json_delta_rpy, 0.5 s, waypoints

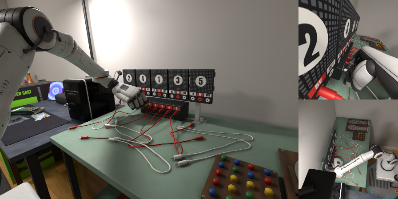R 727 124 819, 42 -14 -90, -1 -99 15, 0, tips 23 53 155, 26 79 157, 9 64 90, -14 61 80, -31 59 73. Base. Camera 125 -385 1097, 77 58 -28, 59 -81 -6

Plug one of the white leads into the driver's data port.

{"arm": {"position": {"x": 11.9, "y": 0.9, "z": 1.5}, "rotation": {"roll": 0.0, "pitch": 0.0, "yaw": 0.1}, "thumb": {"thumb_x": 5.6, "thumb_y": 27.4, "thumb_z": -16.1}, "index": {"index_x": 6.0, "index_y": -26.9, "index_z": -18.8}, "middle": {"middle_x": 0.0, "middle_y": 0.0, "middle_z": -0.3}, "ring": {"ring_x": -0.1, "ring_y": 0.3, "ring_z": -0.3}, "little": {"little_x": 0.5, "little_y": 0.0, "little_z": -0.3}}, "base": {"forward": 0.2, "left": 0.0, "turn_left": 0.0}}
